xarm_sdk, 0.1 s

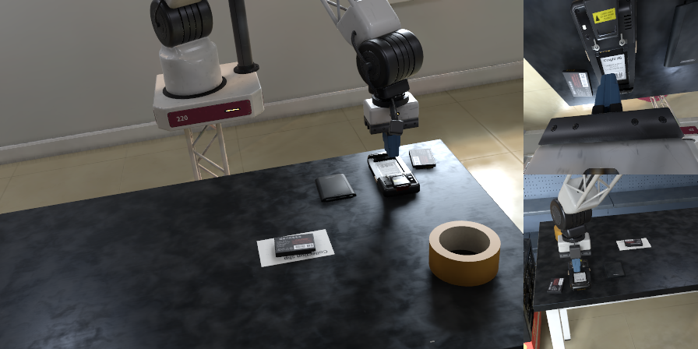R 854 407 56, 0 0 -100, -1 -100 0, 0. Camera 1891 95 636, -87 4 -49, 12 99 -13
arm.set_servo_cartesian([853.7, 407.5, 56.3, -179.9, 0.1, -0.8])
arm.set_gripper_position(0)

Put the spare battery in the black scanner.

arm.set_servo_cartesian([850.9, 413.2, 55.8, -179.9, 0.1, -1.0])
arm.set_gripper_position(362)
